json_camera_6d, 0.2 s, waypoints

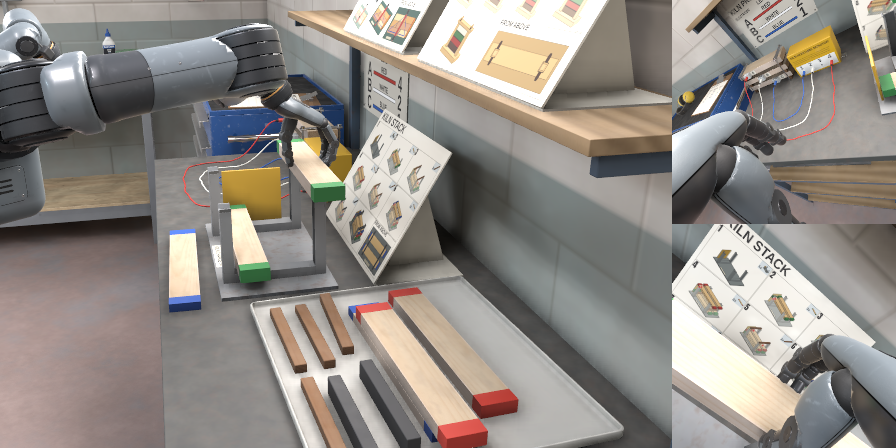R -59 -133 1453, 1 94 35, 97 -9 24, 52, tips 17 13 124, 27 81 125, 6 81 124, -16 81 121. L -586 -258 1653, 0 93 36, -67 26 -69, 96, tips 17 13 122, 29 -106 123, 6 -107 125, -18 -107 121. Camera 625, 0 -93 -36
{"right": {"position": [-0.059, -0.133, 1.453], "rotation": [-0.258, -0.333, 0.907, 0.966, -0.094, 0.240], "gripper": 0.052, "thumb": [0.017, 0.013, 0.124], "index": [0.027, 0.081, 0.125], "middle": [0.006, 0.081, 0.124], "ring": [-0.016, 0.081, 0.121]}, "left": {"position": [-0.586, -0.258, 1.653], "rotation": [0.738, 0.241, -0.630, -0.674, 0.263, -0.690], "gripper": 0.096, "thumb": [0.017, 0.013, 0.122], "index": [0.029, -0.106, 0.123], "middle": [0.006, -0.107, 0.125], "ring": [-0.018, -0.107, 0.121]}}

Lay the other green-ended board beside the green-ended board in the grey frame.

{"right": {"position": [-0.110, -0.141, 1.505], "rotation": [-0.257, -0.344, 0.903, 0.966, -0.095, 0.239], "gripper": 0.037, "thumb": [0.021, 0.054, 0.112], "index": [0.025, 0.056, 0.120], "middle": [0.006, 0.067, 0.121], "ring": [-0.016, 0.075, 0.120]}, "left": {"position": [-0.586, -0.258, 1.652], "rotation": [0.743, 0.238, -0.625, -0.669, 0.265, -0.694], "gripper": 0.096, "thumb": [0.017, 0.013, 0.122], "index": [0.029, -0.106, 0.123], "middle": [0.006, -0.107, 0.125], "ring": [-0.018, -0.107, 0.121]}}
